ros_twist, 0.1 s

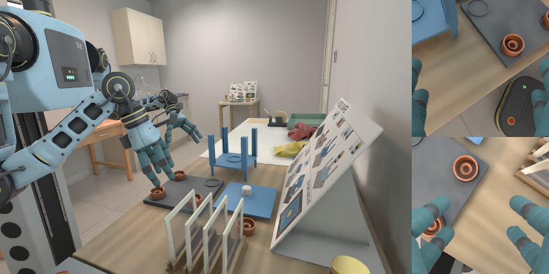R 369 -181 133, 33 3 -94, 10 -99 0, 57, tips 19 -37 131, 19 37 131, -19 37 131, -19 -37 131. L 404 146 119, 28 -65 -71, -89 -46 7, 112, tips 19 66 131, 19 -66 131, -19 -66 131, -19 66 131. Base. Camera 459 -677 349, 4 96 -26, 100 -6 -6

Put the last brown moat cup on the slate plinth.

right_twist: {linear: {x: -0.002, y: -0.008, z: -0.100}, angular: {x: 0.00, y: 0.00, z: 0.00}}
right_gripper: {position: 0.057}
right_thumb: {thumb_x: 0.000, thumb_y: 0.000, thumb_z: 0.000}
right_index: {index_x: 0.000, index_y: 0.000, index_z: 0.000}
right_middle: {middle_x: 0.000, middle_y: 0.000, middle_z: 0.000}
right_ring: {ring_x: 0.000, ring_y: 0.000, ring_z: 0.000}
left_twist: {linear: {x: 0.008, y: -0.009, z: -0.098}, angular: {x: 0.00, y: 0.00, z: 0.00}}
left_gripper: {position: 0.112}
left_thumb: {thumb_x: 0.000, thumb_y: 0.000, thumb_z: 0.000}
left_index: {index_x: 0.000, index_y: 0.000, index_z: 0.000}
left_middle: {middle_x: 0.000, middle_y: 0.000, middle_z: 0.000}
left_ring: {ring_x: 0.000, ring_y: 0.000, ring_z: 0.000}
cmd_vel: {linear: {x: 0.000, y: 0.000}, angular: {z: 0.00}}
